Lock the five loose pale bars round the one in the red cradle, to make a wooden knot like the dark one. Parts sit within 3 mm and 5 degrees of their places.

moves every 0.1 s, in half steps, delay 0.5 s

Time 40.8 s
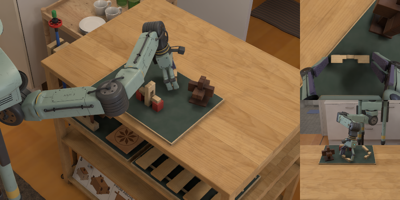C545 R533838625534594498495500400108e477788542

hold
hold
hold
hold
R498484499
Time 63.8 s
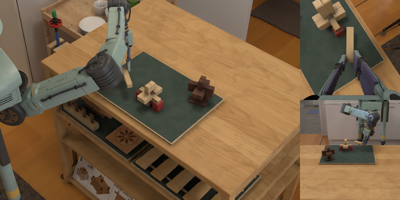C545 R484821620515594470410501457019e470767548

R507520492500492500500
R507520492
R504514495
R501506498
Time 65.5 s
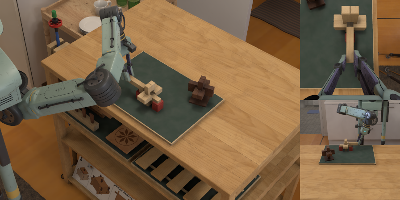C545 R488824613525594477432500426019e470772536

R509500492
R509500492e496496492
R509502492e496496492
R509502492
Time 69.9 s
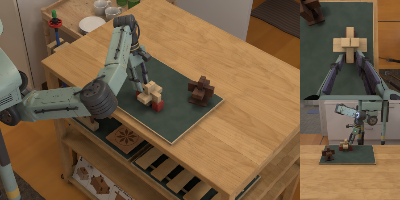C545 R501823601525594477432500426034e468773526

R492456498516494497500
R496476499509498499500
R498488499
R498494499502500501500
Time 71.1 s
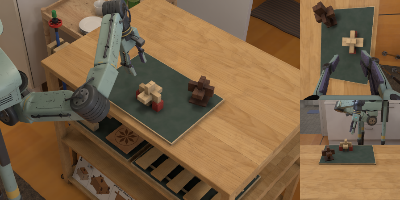C545 R496801601530596498437518424060e462770517

hold
hold
hold
hold
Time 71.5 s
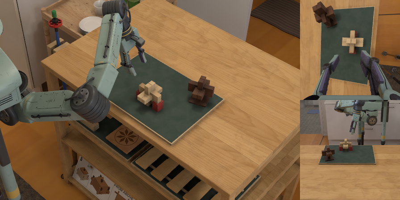C545 R496801601529596498437518424060e462770517

hold
hold
hold
hold
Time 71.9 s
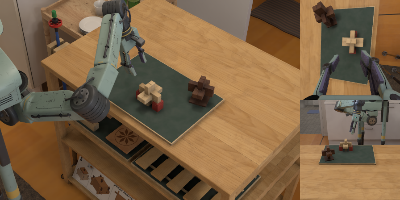C545 R496801601529596498437518424060e462770517

done
